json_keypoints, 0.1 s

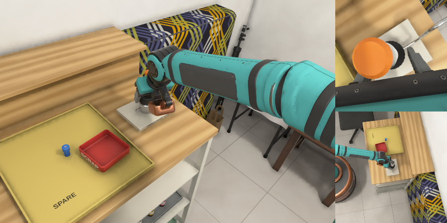R 686 -318 876, 40 -27 -88, -57 -82 -1, 68. Camera 311 295 1438, 33 -68 -65, -86 -50 10
{"arm": {"points": [638.6, -284.9, 980.6, 711.6, -281.4, 875.7, 661.1, -353.8, 875.3]}}

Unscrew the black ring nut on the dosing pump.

{"arm": {"points": [651.3, -271.2, 980.2, 724.9, -285.2, 875.0, 651.6, -346.0, 875.0]}}
